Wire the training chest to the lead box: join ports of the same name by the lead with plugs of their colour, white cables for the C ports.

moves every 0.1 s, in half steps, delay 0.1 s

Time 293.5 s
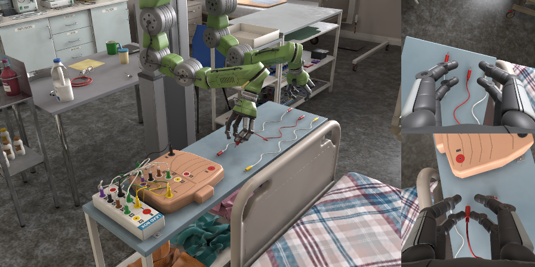C528 R528684583471590467441510580023t518481646i518520647m482509644r482487645e482641645 L609684674533587537584492446038t518527647i518473646m482473647r482527647e541645711

R510458520540516450500 L491540479551514468500
R510458520538516448500 L491540479551514468500
R510462520538516451500 L492538483545512470500
R510468520534514456500 L492536486539512472500
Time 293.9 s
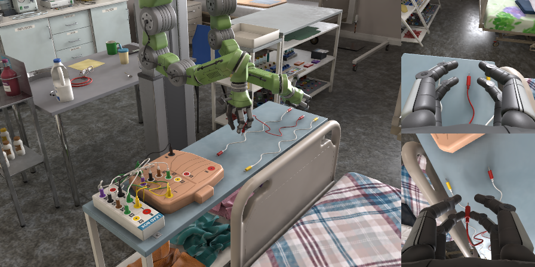C528 R532674588512599500456505590023t518481646i518520647m482509644r482487645e475640640 L608693669557554562575496434038t518527647i518473646m482473647r482527647e538652700

R509474516527510467500 L493528488531510479500
R507480512519508475500 L494520492522508486500
R503488508510504487500 L498510497512504493500
R499496506505502496500
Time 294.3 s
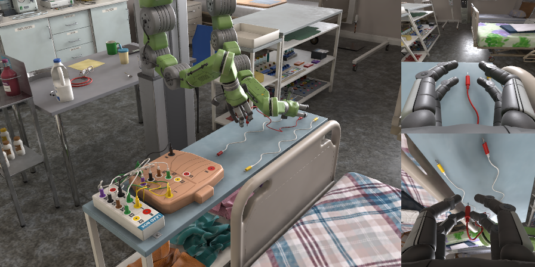C528 R534670591530594513462500593023t518481646i518520647m482509644r482487645e472642639 L607697667566535567571500430038t518527647i518473646m482473647r482527647e537653694

R500500503
hold
hold
hold
R500500503 L500500503
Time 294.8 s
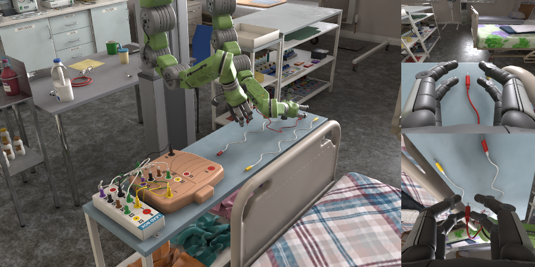C528 R534670591531594514463499593023t518481646i518520647m482509644r482487645e472642638 L607697667566534567571500430038t518527647i518473646m482473647r482527647e538653693

R501500504 L500502503
hold
hold
hold
L506508508499498498500t500494500i500505500m500506500r500494500
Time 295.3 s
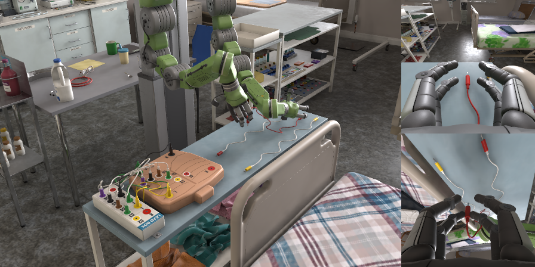C528 R535670591531594514463499593023t518481646i518520647m482509644r482487645e472643638 L607698667566534567571500430038t518527647i518473646m482473647r482527647e538653693

L514518515499496498500t500490500i500510500
L513524513500496500500t500495500i500505500m500506500r500494500
L507524510t500495500i500505500m500506500r500494500
L502520506t500496499i500505499m500507498r500493498
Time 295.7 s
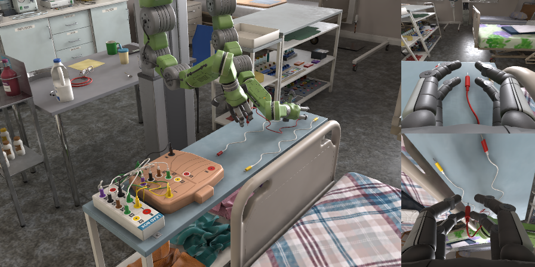C528 R535670591531594514463499593023t518481646i518520647m482509644r482487645e472643638 L610702669564534569573500432023t518519647i518480646m482479647r482521647e540653692

L500516503t500485495i500520493m500520492r500480492
L500510503t500498499i500502499m500503499r500497499
L498508504t500504501i500496502m500496502r500504502
Lt500507503m500494503r500507503
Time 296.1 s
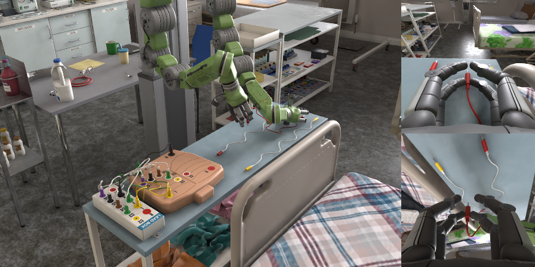C528 R535670591531594514463499593023t518481646i518520647m482509644r482487645e472643638 L610705669565534568573500431006t518511644i518490644m482487645r482512645e540653691

Lm500495502r500505502
Lr500505502
hold
L500502503t500503500i500497500m500501501r500499500
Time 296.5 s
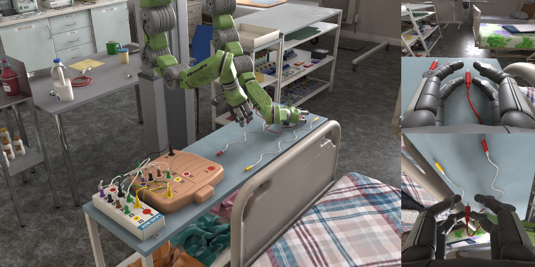C528 R535670591531594514463499593023t518481646i518520647m482509644r482487645e472643638 L610705669565534568573500431017t518517647i518484647m482484646r482516647e540653691

Lm500521490r500479490
hold
hold
hold
